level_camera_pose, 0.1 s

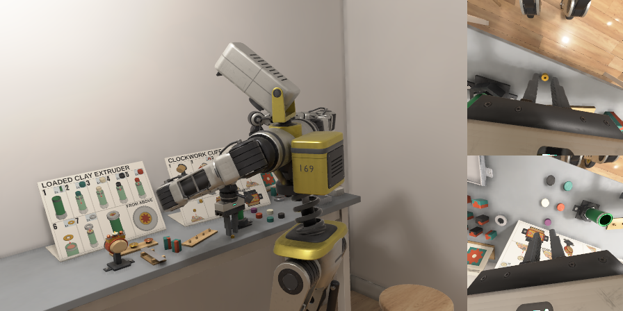R 73 450 1904, -1 100 -1, -42 -1 -91, 19. L -54 618 1640, 0 100 0, -70 0 -72, 25. Base. Camera 645, -2 20 98, 100 8 0
R518613726499600499458499409019 L486654660500600500430500428025 B500500500

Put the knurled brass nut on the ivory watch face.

L486657660500600500430500428025
